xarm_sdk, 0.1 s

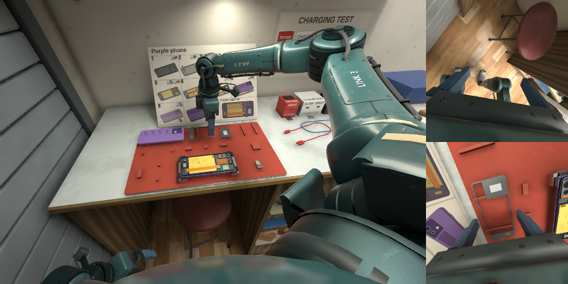R 519 -349 913, -1 1 -100, -88 48 1, 82. L 325 54 689, 10 -38 -92, 4 -92 38, 110. Base. Head -37 42. Camera 97 -50 1289, 60 -45 -67, -60 -80 0
right.set_servo_cartesian([519.2, -349.0, 912.8, 179.4, 0.4, -118.5])
right.set_gripper_position(637)
left.set_servo_cartesian([325.0, 53.7, 688.7, 157.5, -4.6, 4.2])
left.set_gripper_position(850)
base.move(0.0, 0.0, 0.0)
head.move(-36.6, 41.7)

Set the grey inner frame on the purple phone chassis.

right.set_servo_cartesian([519.2, -349.0, 908.8, 179.9, 0.3, -118.5])
left.set_servo_cartesian([324.9, 53.7, 688.6, 157.5, -4.6, 4.2])
base.move(0.0, -0.1, 0.0)
